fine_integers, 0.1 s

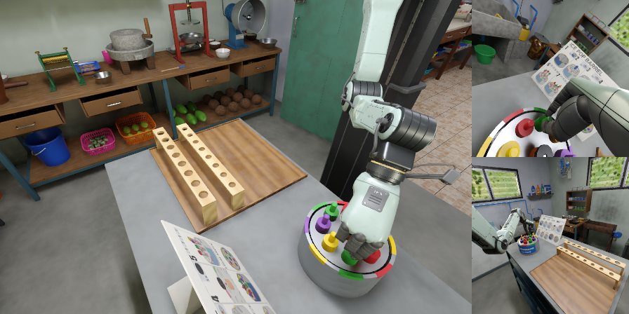R 497 471 167, -1 -1 -100, 88 48 -1, 3, tips 20 39 148, 22 68 151, 8 54 76, -13 52 68. Camera 840 594 648, -32 -69 -65, -90 43 0
49692,47098,16707,-16014,-27010,201,323,2010,3874,14804,2161,6770,15069,826,5445,7611,-1335,5203,6760

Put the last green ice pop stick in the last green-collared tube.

49702,47083,16704,-16056,-26990,204,430,1947,3829,14805,2161,6870,15069,823,5382,7621,-1333,5128,6790
